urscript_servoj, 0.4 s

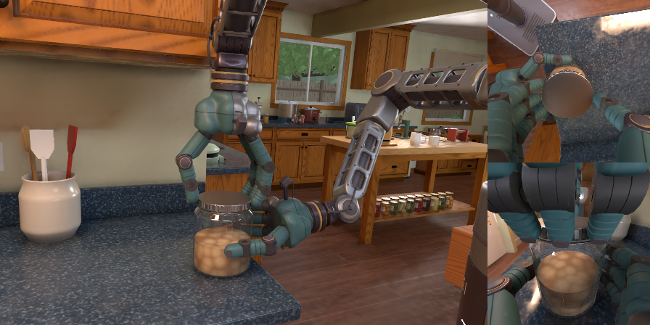R joints 52 71 24 120 106 50 -121, 683 -59 75, 72 69 -10, 69 -72 1, 129, tips 0 -82 232, 37 75 234, 0 75 234, -37 75 234. L joints 4 54 39 92 -57 65 -83, 686 -58 184, 1 0 -100, 80 60 1, 122, tips 0 73 232, 37 -70 235, 0 -77 234, -37 -67 234. Torso joints 233. Camera 352 739 426, 33 -92 -19, -94 -35 6
servoj([0.9081, 1.2457, 0.4248, 2.0884, 1.8444, 0.8686, -2.1160]) # right
rq_move(92) # right
set_thumb([0.000, -0.082, 0.232]) # right
set_index([0.037, 0.075, 0.234]) # right
set_middle([0.000, 0.075, 0.234]) # right
set_ring([-0.037, 0.075, 0.234]) # right
servoj([0.0647, 0.9510, 0.6760, 1.6140, -0.9887, 1.1353, -1.4441]) # left
rq_move(101) # left
set_thumb([0.000, 0.073, 0.232]) # left
set_index([0.037, -0.070, 0.235]) # left
set_middle([0.000, -0.077, 0.234]) # left
set_ring([-0.037, -0.067, 0.234]) # left
set_torso([0.233])

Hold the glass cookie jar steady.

servoj([0.9062, 1.2422, 0.4204, 2.0784, 1.8171, 0.8615, -2.0895]) # right
rq_move(111) # right
set_thumb([0.000, -0.060, 0.232]) # right
set_index([0.037, 0.063, 0.234]) # right
set_middle([0.000, 0.063, 0.234]) # right
set_ring([-0.037, 0.063, 0.234]) # right
servoj([0.0618, 0.9196, 0.6902, 1.6107, -0.9616, 1.1627, -1.4679]) # left
rq_move(75) # left
set_thumb([0.000, 0.086, 0.232]) # left
set_index([0.037, -0.082, 0.235]) # left
set_middle([0.000, -0.089, 0.234]) # left
set_ring([-0.037, -0.085, 0.234]) # left
